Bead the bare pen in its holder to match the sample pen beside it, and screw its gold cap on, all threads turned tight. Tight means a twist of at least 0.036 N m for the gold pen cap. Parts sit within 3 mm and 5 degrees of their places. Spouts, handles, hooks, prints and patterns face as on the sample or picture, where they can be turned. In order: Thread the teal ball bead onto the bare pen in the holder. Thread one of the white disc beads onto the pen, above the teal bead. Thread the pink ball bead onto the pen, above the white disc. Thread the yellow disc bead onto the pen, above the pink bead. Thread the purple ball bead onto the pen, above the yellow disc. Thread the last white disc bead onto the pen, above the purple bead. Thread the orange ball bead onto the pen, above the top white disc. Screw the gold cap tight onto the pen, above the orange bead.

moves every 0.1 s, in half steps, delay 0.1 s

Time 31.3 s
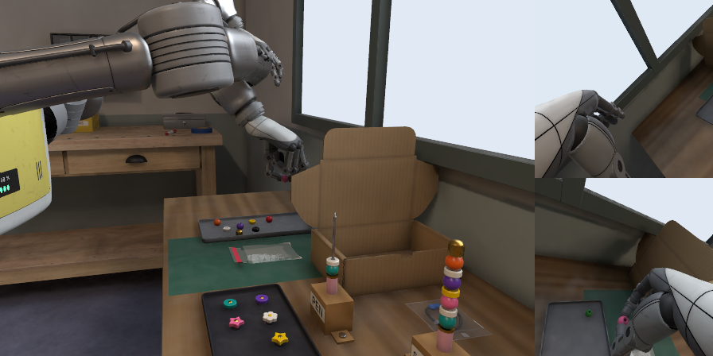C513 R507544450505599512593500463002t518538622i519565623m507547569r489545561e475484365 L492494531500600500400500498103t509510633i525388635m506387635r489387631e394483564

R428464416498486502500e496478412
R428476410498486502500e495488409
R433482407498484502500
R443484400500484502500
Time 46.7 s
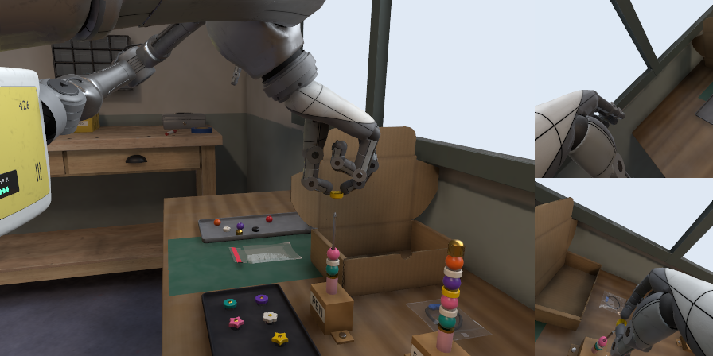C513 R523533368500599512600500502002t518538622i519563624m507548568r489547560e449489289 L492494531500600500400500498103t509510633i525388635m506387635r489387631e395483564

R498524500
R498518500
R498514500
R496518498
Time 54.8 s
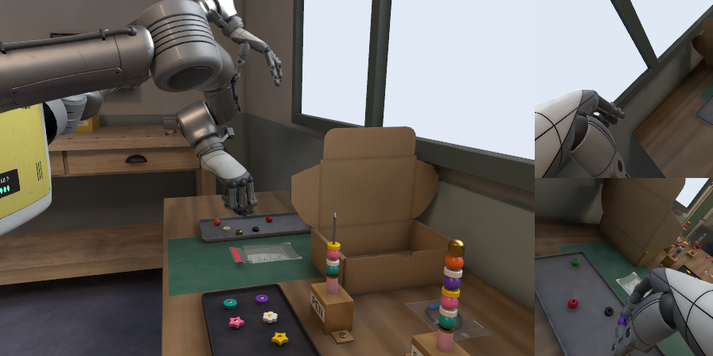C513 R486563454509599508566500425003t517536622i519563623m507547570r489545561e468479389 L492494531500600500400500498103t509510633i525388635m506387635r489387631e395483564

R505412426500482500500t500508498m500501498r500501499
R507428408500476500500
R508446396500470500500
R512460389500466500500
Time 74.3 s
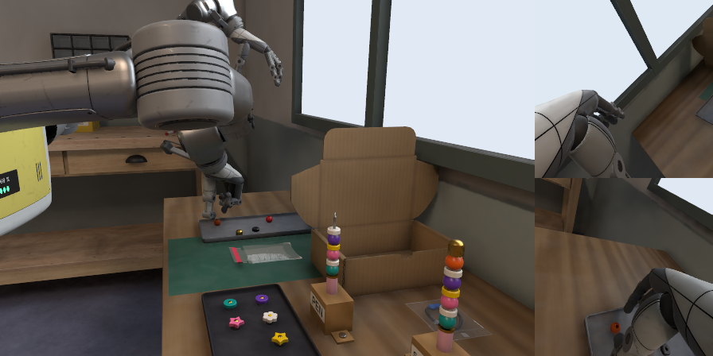C513 R472571462489599506548500588019t516526622i517575624m506547580r489543571e477496354 L492494531500600500400500498103t509510633i525388635m506387635r489387631e395483564

hold
hold
hold
R498496496
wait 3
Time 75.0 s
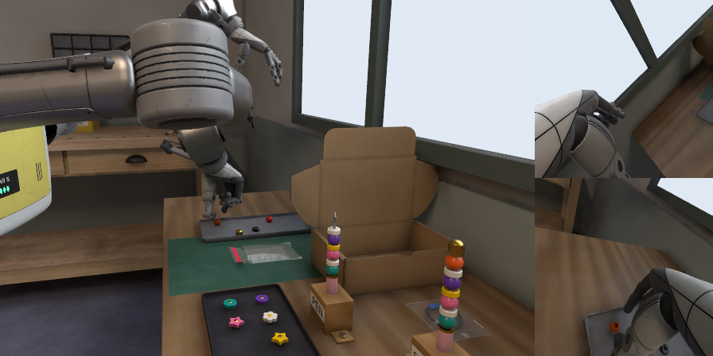C513 R472570461490599506548500588019t516526622i517575624m506547580r489543571e477496353 L492494531500600500400500498103t509510633i525388635m506387635r489387631e395483564

R494514500t501504500i501497500
R492526501t501505500i501495500
R492530501t501505500
R494522500t501505500i500495500
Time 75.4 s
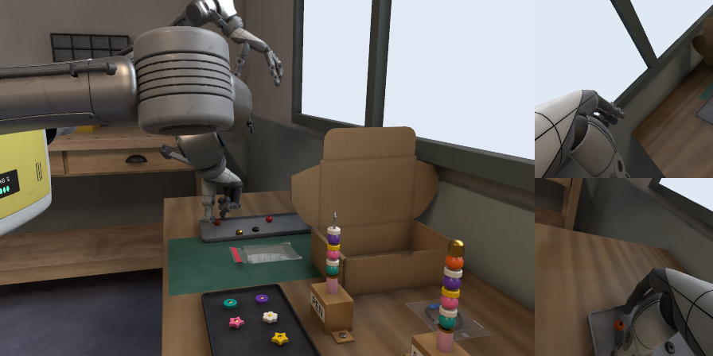C513 R472575462490599506548500588012t516530622i518571624m506547580r489543571e478499354 L492494531500600500400500498103t509510633i525388635m506387635r489387631e395483564

R496512500t501505500i500495500
R496502498500500500500t501505500i500495500
R498498498t501505500i501495500
R498498498t501505500i501495500
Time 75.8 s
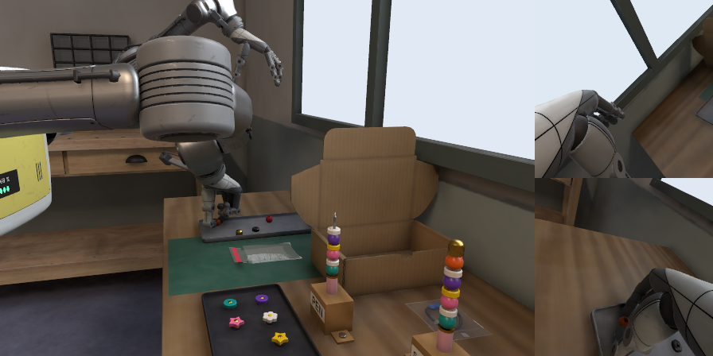C513 R471576462489599506548500588004t517536622i518566624m506547580r489543571e478500355 L492494531500600500400500498103t509510633i525388635m506387635r489387631e395483564

Rt500501499i500499499
Rt500503499i500496498m500500499r500500499
Rt501506497i501493496m500500497r500500497
Rt500508497i501492496m500500496
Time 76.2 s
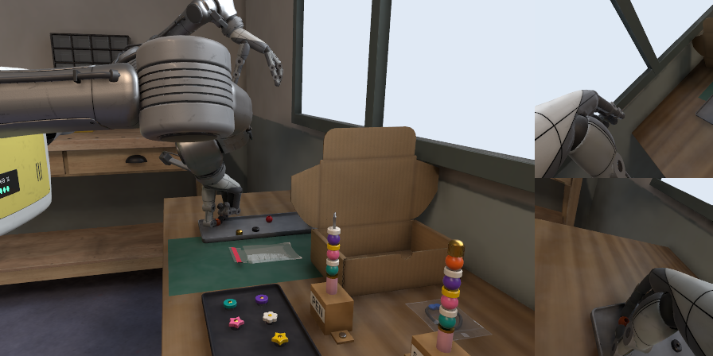C513 R471577462489599506548500588003t517537622i519565624m507547579r489544570e478500355 L492494531500600500400500498103t509510633i525388635m506387635r489387631e395483564

Rt500508498i501493497r500500497
R498496498t500508498m500500497r500500497
R498484498t500507498m500500497r500500497
R498466498t500507498m500500497r500500497
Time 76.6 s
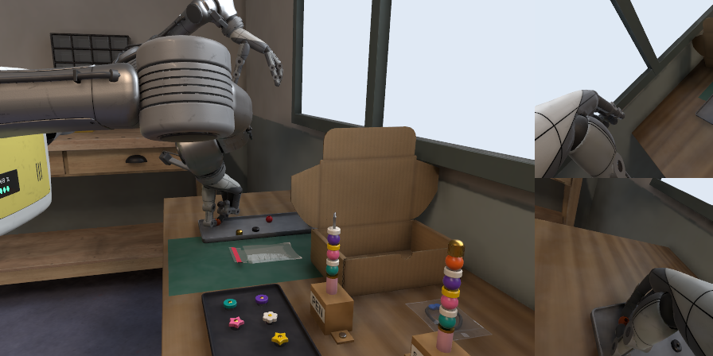C513 R471576462489599506548500588002t518538622i519565623m507547575r489544566e478499355 L492494531500600500400500498103t509510633i525388635m506387635r489387631e395483564

R498442496t500507498m500500497r500501497
R499420492
R501402482500502500500t500507498m500500497r500501497
R500396472500506500500
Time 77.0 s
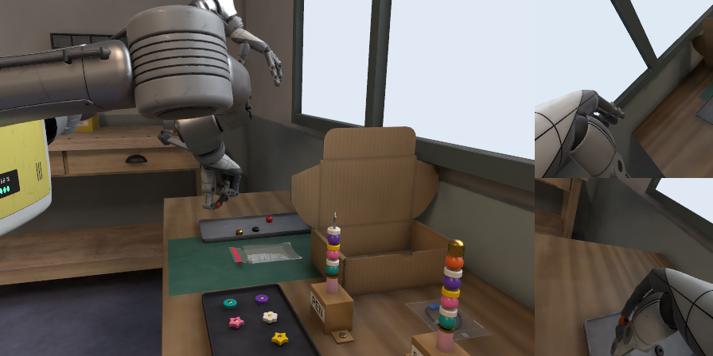C513 R472561460490599506549500587002t518538622i519565623m507547571r489545563e476490351 L492494531500600500400500498103t509510633i525388635m506387635r489387631e395483564

R504398452500514500500t500507497m500501497r500501498e481432453
R507408436500520502500e476434440
R508426416500526502500
R509444402500530500500
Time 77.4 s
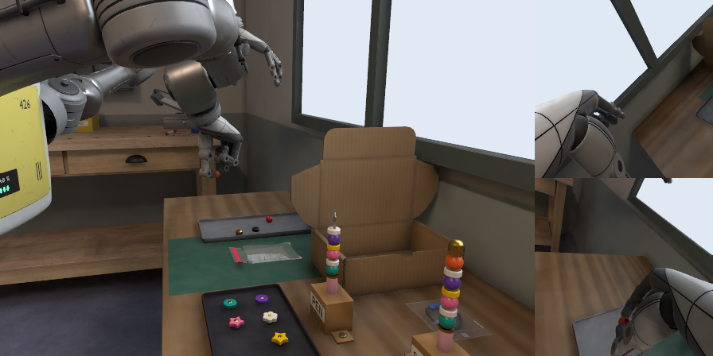C513 R473542448490599508560500580002t518538622i519565623m507548568r489546561e471476339 L492494531500600500400500498103t509510633i525388635m506387635r489387631e395483564

R514464393500534500500
R518474391498536500500
R524482393498538502500
R532484398498538502500e457480425
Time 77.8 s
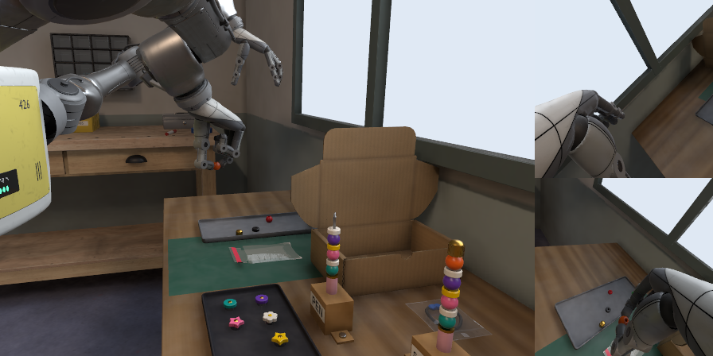C513 R477536427493599510578499563002t518538621i519565623m507548568r489546561e463470320 L492494531500600500400500498103t509510633i525388635m506387635r489387631e394483564

R539486403498538502500e457484433
R545486405498538500500e458490439
R553486408498538500500e464496445
R559486410498538500500e466496449
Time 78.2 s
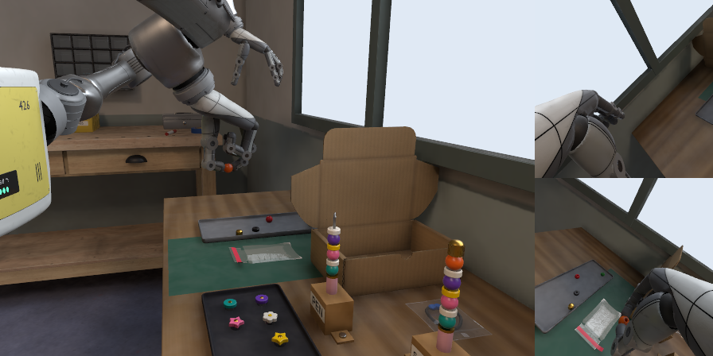C513 R486533408495599512592500540002t518538621i519565623m507548568r489546561e454468306 L492494531500600500400500498103t509510633i525388635m506387635r489387631e395483564

R565486413498536500500
R571486413498536500500
R576486415500534500500
R576486417500530498500
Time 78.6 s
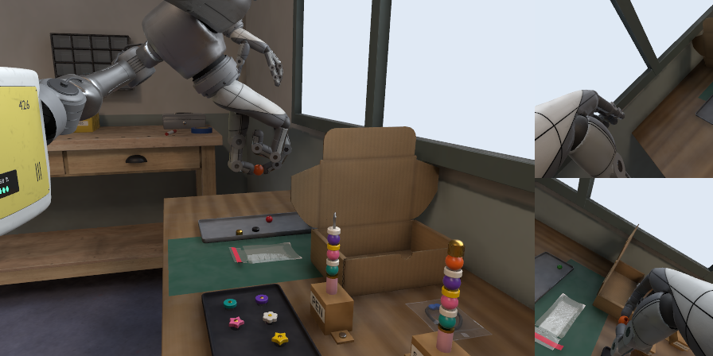C513 R501530390497599513599501516002t518538621i519565623m507548568r489546561e448468298 L492494531500600500400500498103t509510633i525388635m506387635r489387631e395483564

R576488417498524498500t500507498m500501499r500501499
R574488417498518498500
R568492425500510500500
R559498436e495512488
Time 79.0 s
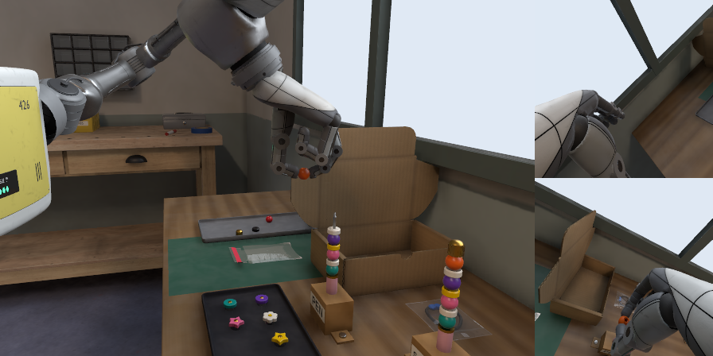C513 R517528374499599513600501503003t518538622i519565623m507549567r489547560e445471293 L492494531500600500400500498103t509510633i525388635m506387635r489387631e394483564

R541506455
R524510474
R509508489498502498500
hold
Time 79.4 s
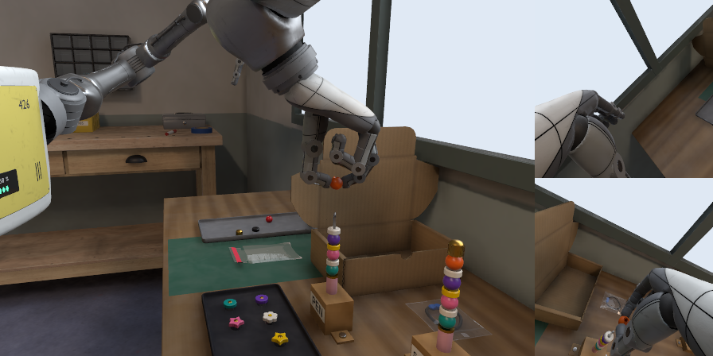C513 R523530368499599512600501502003t518538622i519565623m507549567r489547560e445473292 L492494531500600500400500498103t509510633i525388635m506387635r489387631e394483564

hold
hold
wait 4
R496500500t500507498
hold
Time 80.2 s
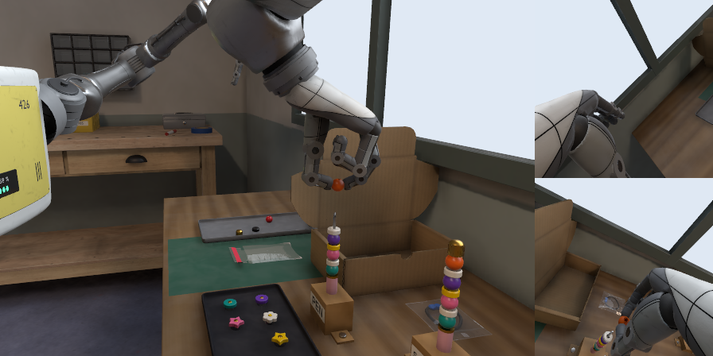C513 R523530368500599512600500502003t518538622i519565623m507549567r489547560e445472292 L492494531500600500400500498103t509510633i525388635m506387635r489387631e394483564

hold
hold
R498510500t500507498
R498520500t500507498
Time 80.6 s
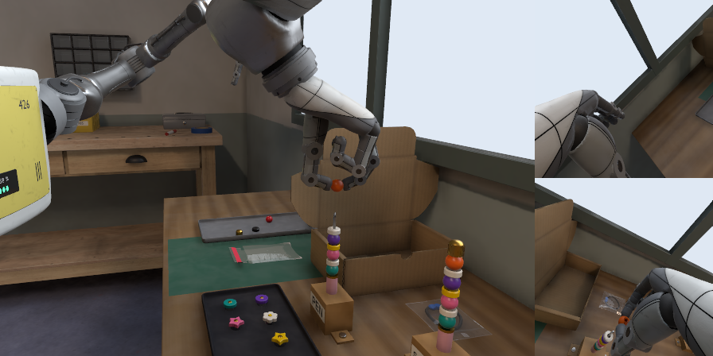C513 R523531368500599512600500502003t518538622i519565623m507549567r489547560e445473292 L492494531500600500400500498103t509510633i525388635m506387635r489387631e394483564

R496528502t500507498
R496528502t500507498
R496524500t500507498
R498518500t500507498
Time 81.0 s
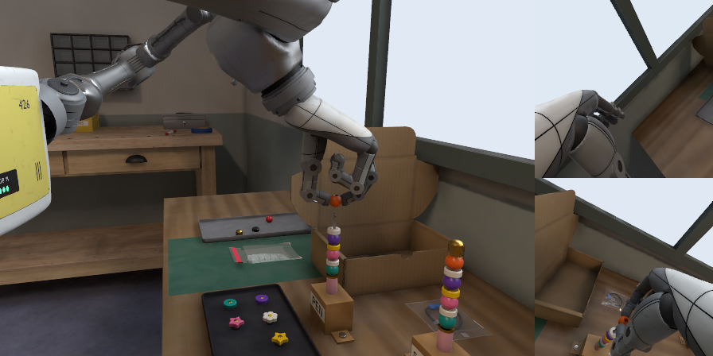C513 R523536369500599512600500502003t518538622i519565623m507549567r489547560e446475292 L492494531500600500400500498103t509510633i525388635m506387635r489387631e394483564

R498516498t500507498
R498514498t500507498
R496514500t500507498
R496512500t500507498
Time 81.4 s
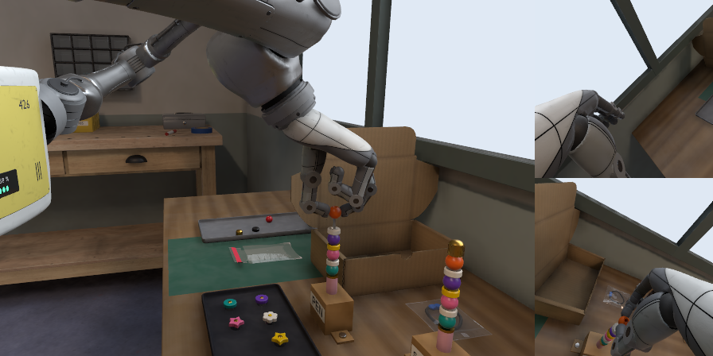C513 R523540369500599512600500502003t518538622i519565623m507549567r489547560e446476292 L492494531500600500400500498103t509510633i525388635m506387635r489387631e394483564

R498508498t500507498
Rt500507497
Rt500507497
Rt500507498
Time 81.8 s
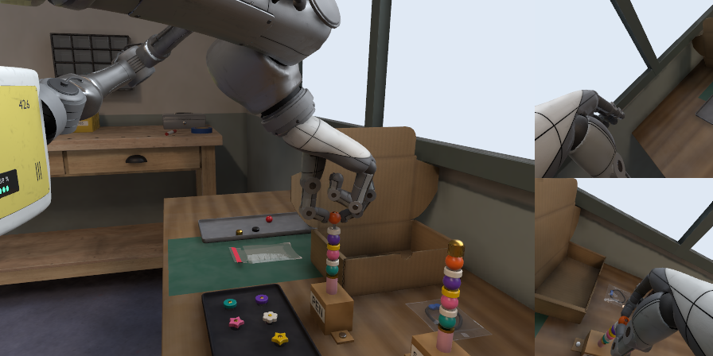C513 R523541368500599512600500502003t518538622i519565623m507549567r489547560e447477292 L492494531500600500400500498103t509510633i525388635m506387635r489387631e394483564

R498500500t500505499i501494498
R498502500t500502499i500498499
R498504500t500500499i500501500
R498504498t500499500
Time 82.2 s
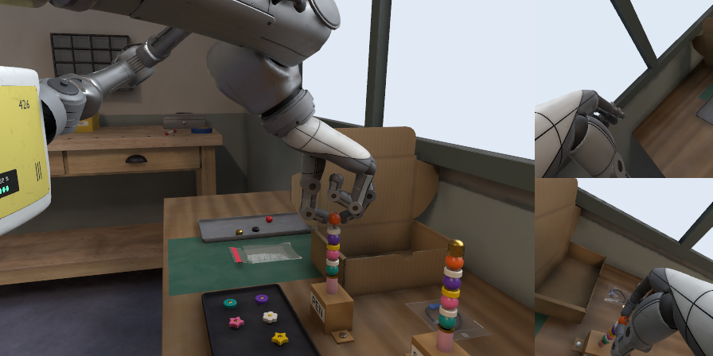C513 R523542369500599512600500502004t517537622i518566624m507549567r489547560e447477292 L492494531500600500400500498103t509510633i525388635m506387635r489387631e394483564

Rt500499500
Rt500499500i500501499
R496496498t500497500i500503500
R496494500t499493500i499507500m500499504r500499503
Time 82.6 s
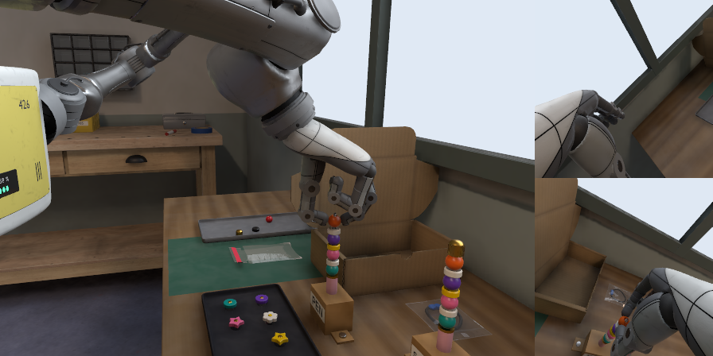C513 R523542368500599512600500502007t517535622i518568623m507549567r489547560e447477292 L492494531500600500400500498103t509510633i525388635m506387635r489387631e394483564

R498490500t499492500m500498507r500499505
R498480500i499504500m500498508r500499506
R498468498m500500507r500499506
R494456504m500500505r500499505
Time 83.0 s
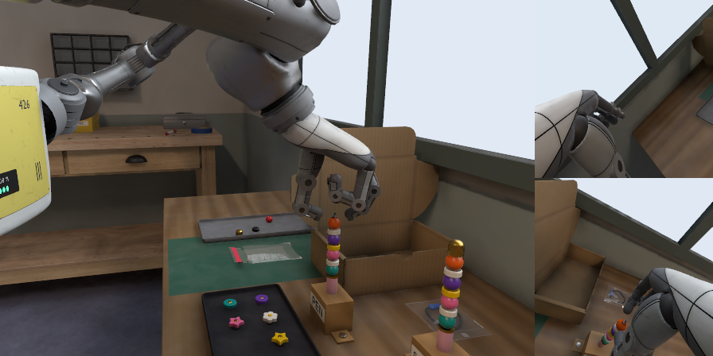C513 R523538369500599512600500502016t516528622i517574624m507546576r489545567e446476292 L493494531500600500400500498103t509510633i525388635m506387635r489387631e394483564

R485454511m500501504r500498504
R466466530m500500502r500499503
R444484548
R429500567500498500500e512476527
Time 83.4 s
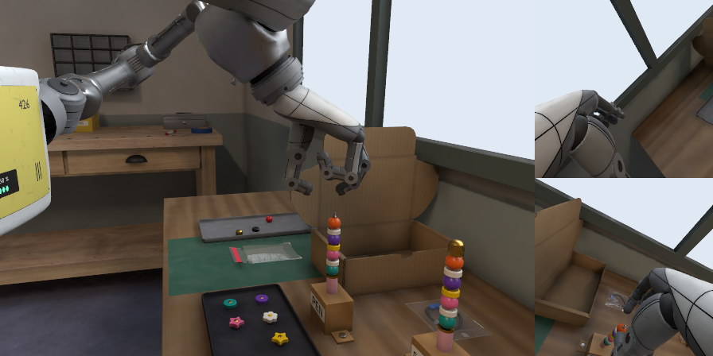C513 R517532374500599512600500502017t516527622i517574624m507547580r489543571e446472293 L492494531500600500400500498103t509510633i525388635m506387635r489387631e394483564

R420512576498496500500
R420518580496494500500
R422522582496492500500
R428524585496492500500
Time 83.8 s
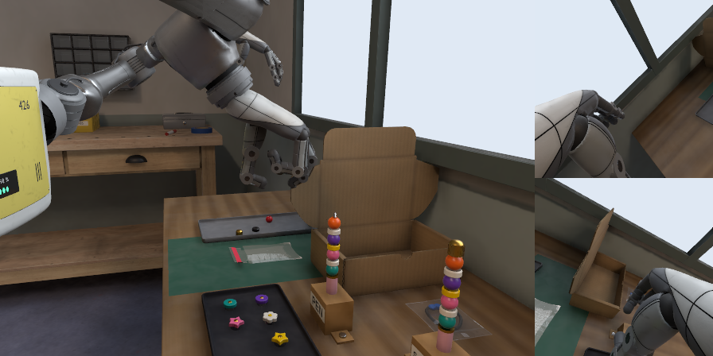C513 R501535391500599510600499505017t516527622i517574624m507547580r489544571e451468302 L492494531500600500400500498103t509510633i525388635m506387635r489387631e395483564

R431524591494492502500
R439526596494490502500e553488596
R447528598494490500500e550492606
R460528601494490500500e548500616
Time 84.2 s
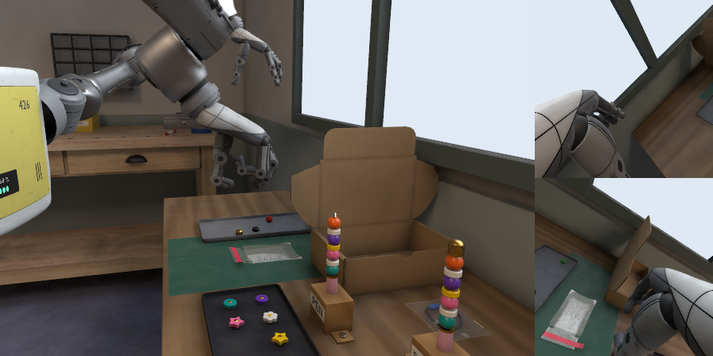C513 R488541410500600506599500512017t516527622i517574624m507547580r489544571e461465321 L492494531500600500400500498103t509510633i525388635m506387635r489387631e395483564

R474530604494490500500e545510620
R488534605494490500500e539516619
R496544602496492500500
R501560590498494500500
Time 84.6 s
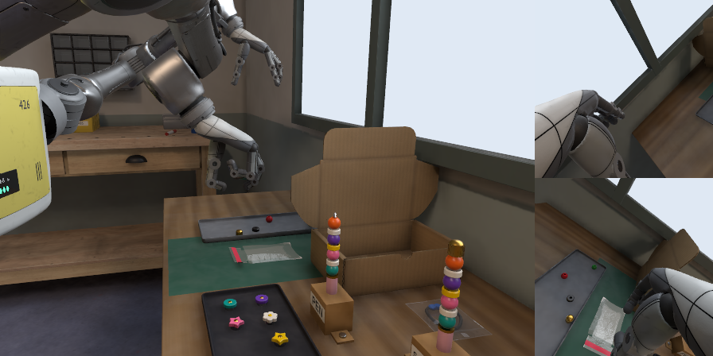C513 R485549432499600501598500518017t516527622i517574624m507547580r489544571e469468345 L492494531500600500400500498103t509510633i525388635m506387635r489387631e395483564

R503576574
R500584548500498498500
R500582524
R499562508502500498500
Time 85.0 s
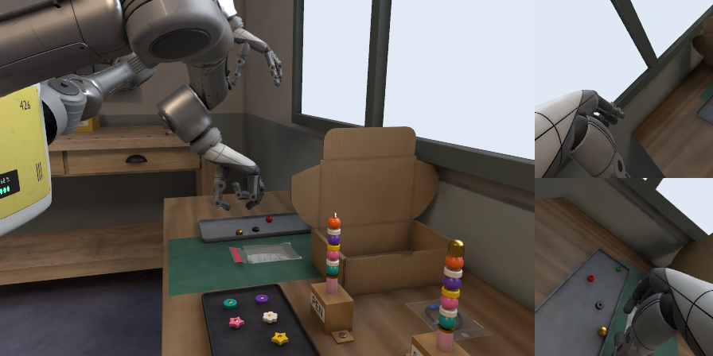C513 R486565444500600499598501520017t516527622i517574624m507547580r489544571e474479360 L493494531500600500400500498103t509510633i525388635m506387635r489387631e395483564

R500540500
R498518498
hold
hold
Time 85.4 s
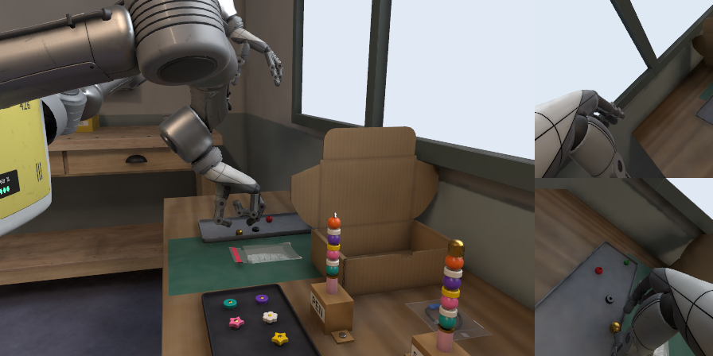C513 R486571444500600500598500520017t516527622i517574624m507547580r489544571e475482361 L492494531500600500400500498103t509510633i525388635m506387635r489387631e395483564

hold
hold
hold
R500498496
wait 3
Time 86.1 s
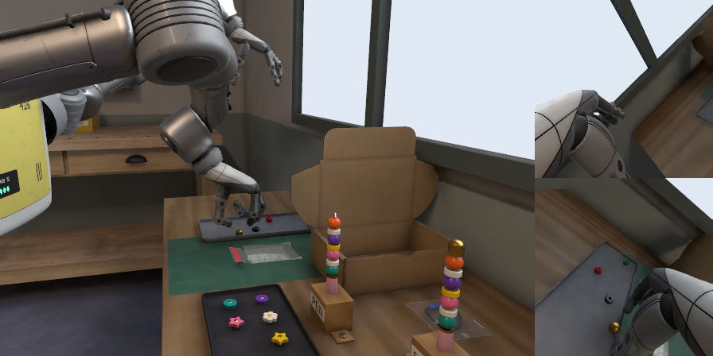C513 R486571444500600500598500520017t516527622i517574624m507547580r489544571e475482361 L492494531500600500400500498103t509510633i525388635m506387635r489387631e395483564

R496512500t500503500i500496500
R496524502t501504500i501495500
R498528502t501504500i501495500
R498522500t501504500i501495500
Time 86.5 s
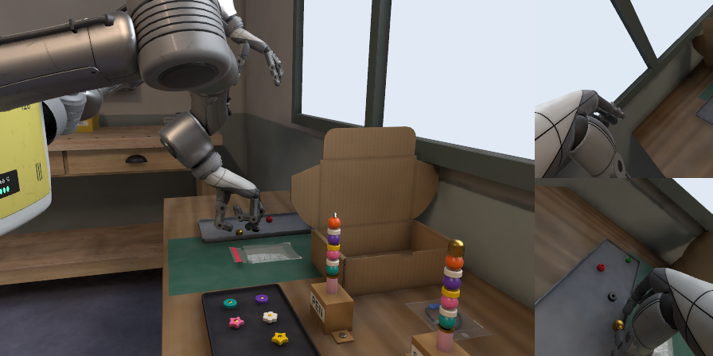C513 R486575444500600500598500520011t516531622i518570624m507547580r489544571e475485362 L492494531500600500400500498103t509510633i525388635m506387635r489387631e395483564

Rt500504500i500495500
R498502498t500504500i500495500
Rt500504501i500495500
Rt501504501i501495500
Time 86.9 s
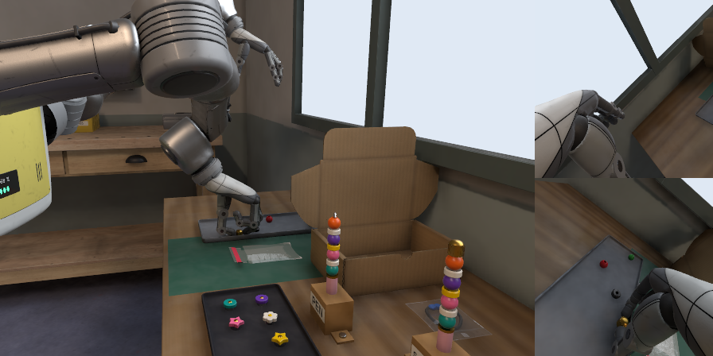C513 R486576444500600500598500520004t517535622i518564624m507547580r489544571e475486363 L492494531500600500400500498103t509510633i525388635m506387635r489387631e395483564

Rt501504500i501494500
Rt500503499i500496498
Rt501506497i501493496m500500497r500500497
Rt501510496i502491494
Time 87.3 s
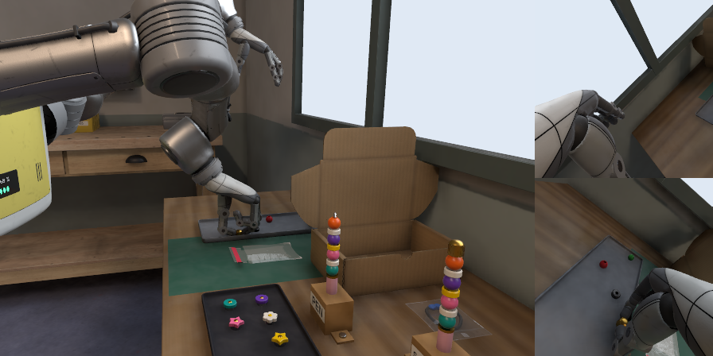C513 R486576444500600500598500520002t517537622i519562624m507547579r489544571e475486363 L492494531500600500400500498103t509510633i525388635m506387635r489387631e395483564

Rt501509496m500500496r500500497
R498496498t501510497i502491496m500500497r500500497
R498482498t501508498i501492497m500500497r500500497
R498464498t500505499i500495498m500500497r500500497
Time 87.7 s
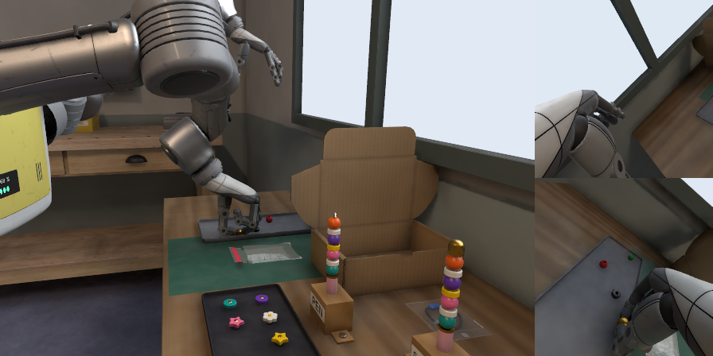C513 R486575444500600500598500520001t518537622i520562624m507547574r489544566e475485362 L492494531500600500400500498103t509510633i525388635m506387635r489387631e395483564

R496436494t500504499i500496498m500500497r500501497
R497414486m500500497r500501497
R496400468500502500500i501495498m500501498r500501498
R496400448t501506498i501494497m500501498r500501498
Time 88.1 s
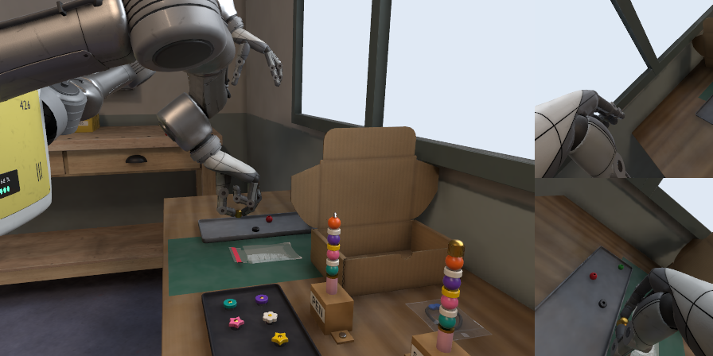C513 R486559441500600500598500519002t517537622i519563624m507547571r489545563e473475357 L492494531500600500400500498103t509510633i525388635m506387635r489387631e395483564

R496412423500504500500t501507498i501493497m500501498
R497428406500506500500t501508498i502492496m500501498r500501498
R502446392500508502500t501509498i502491496r500501499
R508458386498508502500t501509497i502490495r500501499
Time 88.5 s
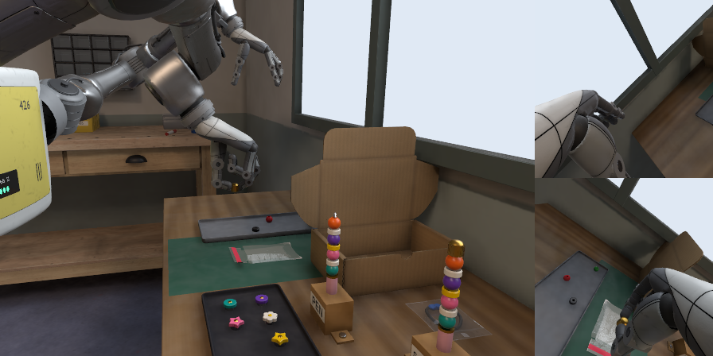C513 R485544424501600501599499515002t518538622i520563624m507549568r489546561e467465337 L492494531500600500400500498103t509510633i525388635m506387635r489387631e395483564

R520464385498508502500t501509497
R534466390498510500500t501509497e455490398
R548468395500510500500t501509497e453496406
R560470400500508500500
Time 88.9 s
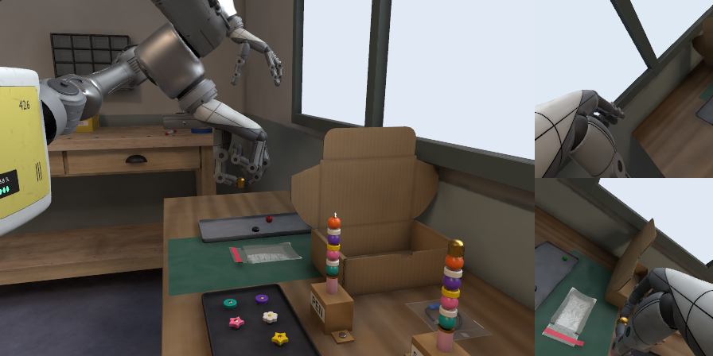C513 R492537402501600501600499509001t518538622i520562624m507549568r489547560e457463315 L492494531500600500400500498103t509510633i525388635m506387635r489387631e395483564

R569470405500508502500
R577472409498508500500
R579472414498508500500
R580476418
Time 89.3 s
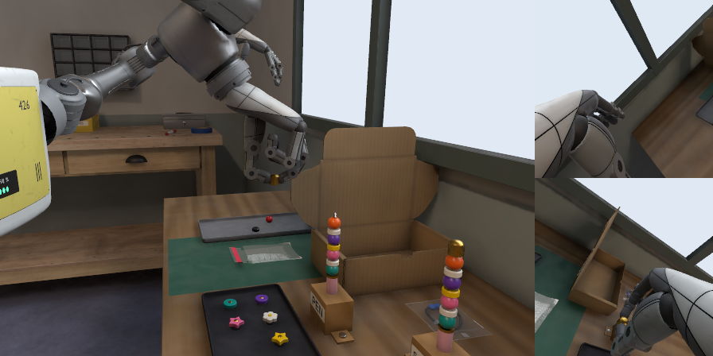C513 R508531383500600500600501504001t518538622i520562624m507549568r489547560e450466302 L492494531500600500400500498103t509510633i525388635m506387635r489387631e395483564

R576480423500504498500
R565488431
R546498451
R526504470
